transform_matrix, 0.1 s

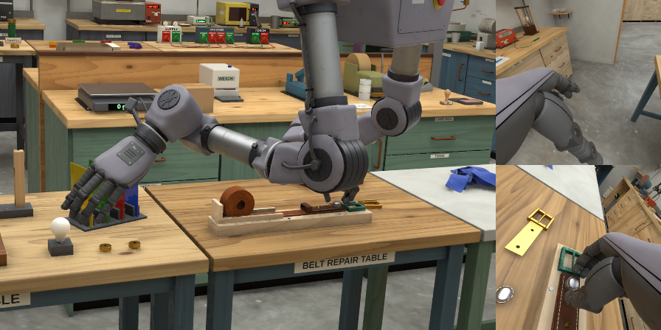R 305 -455 65, 1 0 -100, -74 -67 -1, 31, tips 15 24 124, 22 69 125, 5 70 125, -11 40 66, -27 38 59. L 328 412 248, 48 9 -87, 17 -98 0, 96, tips 15 12 123, 26 -105 124, 5 -106 125, -16 -106 122, -40 -102 103. Base. Camera -661 1327 682, 56 -79 -26, -80 -59 6
right matrix: 0.674 -0.739 0.014 0.305 -0.739 -0.674 0.004 -0.455 0.006 -0.013 -1.000 0.065; gripper: 0.031; thumb: 0.015 0.024 0.124; index: 0.022 0.069 0.125; middle: 0.005 0.070 0.125; ring: -0.011 0.040 0.066; little: -0.027 0.038 0.059
left matrix: 0.860 0.173 0.480 0.328 0.150 -0.985 0.087 0.412 0.487 -0.003 -0.873 0.248; gripper: 0.096; thumb: 0.015 0.012 0.123; index: 0.026 -0.105 0.124; middle: 0.005 -0.106 0.125; ring: -0.016 -0.106 0.122; little: -0.040 -0.102 0.103
base: 0.000 0.000 0.000

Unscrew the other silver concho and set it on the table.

right matrix: 0.299 -0.954 0.003 0.304 -0.954 -0.299 0.000 -0.457 0.000 -0.003 -1.000 0.061; little: -0.027 0.037 0.059
left matrix: 0.861 0.173 0.479 0.328 0.150 -0.985 0.086 0.412 0.487 -0.002 -0.874 0.248
